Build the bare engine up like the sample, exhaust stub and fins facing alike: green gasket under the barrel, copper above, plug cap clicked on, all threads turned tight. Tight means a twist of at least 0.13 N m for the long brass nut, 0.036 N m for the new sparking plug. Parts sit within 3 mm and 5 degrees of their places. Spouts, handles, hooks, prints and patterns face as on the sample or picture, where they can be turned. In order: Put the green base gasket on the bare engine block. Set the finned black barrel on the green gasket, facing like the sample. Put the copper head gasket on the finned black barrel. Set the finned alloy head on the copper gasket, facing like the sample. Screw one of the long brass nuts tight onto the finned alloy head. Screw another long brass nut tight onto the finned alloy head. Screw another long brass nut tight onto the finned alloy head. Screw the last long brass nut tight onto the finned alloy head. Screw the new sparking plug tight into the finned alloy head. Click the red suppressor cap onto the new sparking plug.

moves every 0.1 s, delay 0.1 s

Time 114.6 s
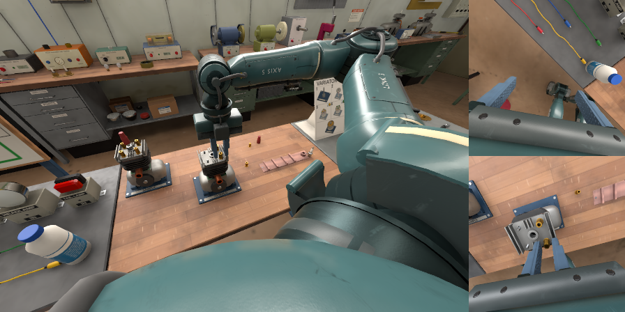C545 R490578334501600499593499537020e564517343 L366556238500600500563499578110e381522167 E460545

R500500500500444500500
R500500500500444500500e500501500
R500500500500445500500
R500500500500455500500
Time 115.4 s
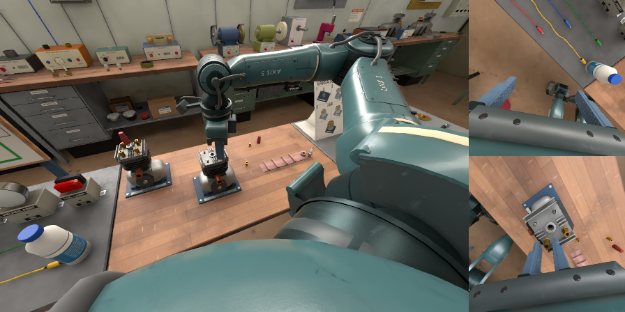C545 R490578334501600499498501600020e564519343 L366556238500600500563499578110e381522167 E460545

R500500500500500500494
hold
R500500500500500500495
hold
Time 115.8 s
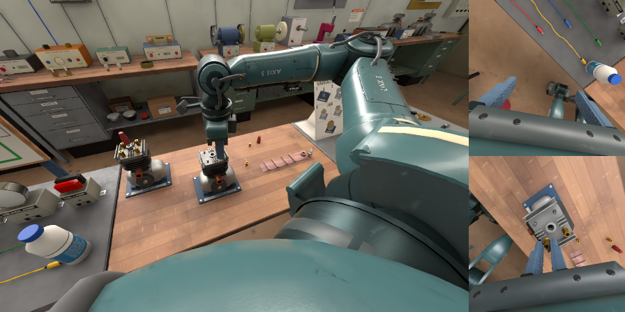C545 R490578334501600499497501600011e564519343 L366556238500600500563499578110e381522167 E460545

R500500500499500500497
hold
R500500500500502500497
R500500500500512500500
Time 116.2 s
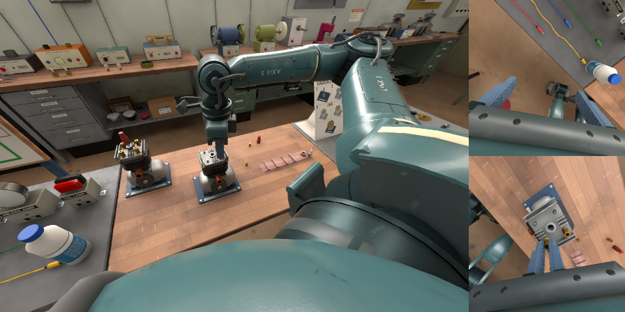C545 R490578334501600499497501600010e564519343 L366556238500600500563499578110e381522167 E460545

R500500500500524500500
R500500500500538500500e500496499
R500500500500549500500
R500500500500555500500
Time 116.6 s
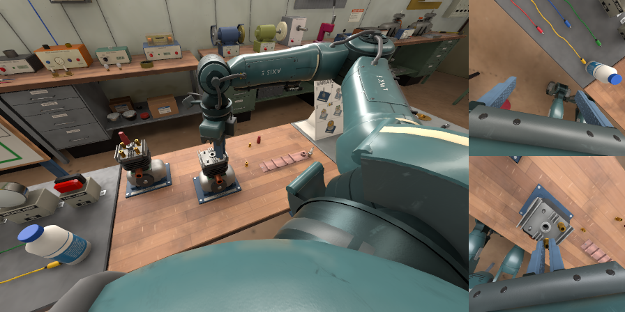C545 R490578334501600499538501593010e564518343 L366556238500600500563499578110e381522167 E460545

R500500500500556500500e500496499
R500500500500557499500
R500500500500556499500
R500500500500556500500
